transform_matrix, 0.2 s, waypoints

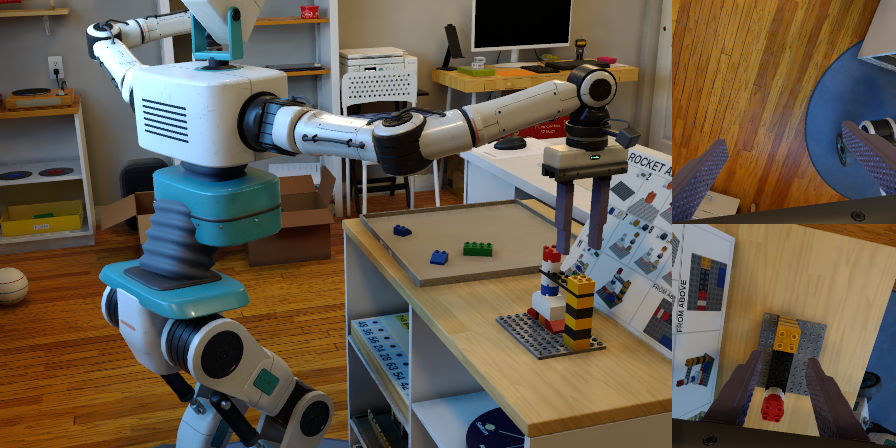R 262 -733 185, 0 0 -100, -92 40 0, 50. L 383 503 239, 0 0 -100, 0 -100 0, 128. Base. Camera -853 -1387 640, 63 71 -32, 74 -67 -3
right matrix: -0.401 -0.916 0.003 0.262 -0.916 0.401 0.002 -0.733 -0.002 -0.002 -1.000 0.185; gripper: 0.050
left matrix: 1.000 0.003 0.001 0.383 0.003 -1.000 0.000 0.503 0.001 0.000 -1.000 0.239; gripper: 0.128
base: 0.000 0.000 0.000

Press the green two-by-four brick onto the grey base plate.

right matrix: -0.320 -0.947 -0.006 0.284 -0.947 0.320 0.002 -0.695 0.000 0.007 -1.000 0.197
left matrix: 1.000 0.003 0.001 0.382 0.003 -1.000 0.000 0.504 0.001 0.000 -1.000 0.238
